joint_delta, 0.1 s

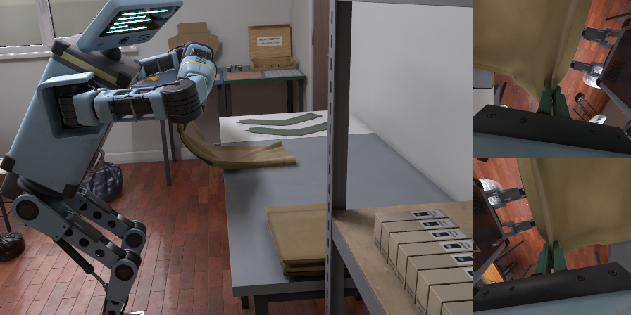R joints 126 29 -82 115 117 -98 0, 356 -84 155, -34 1 -94, 94 0 -34, 7. L joints 130 31 -86 115 119 -96 -4, 361 96 155, -34 0 -94, -94 1 34, 5. Torso joints 329. Base. Camera 448 -1601 570, 5 94 -34, 100 -8 -5

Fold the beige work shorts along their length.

R501500503505512497508499 L502504505510511498508495 B500500500
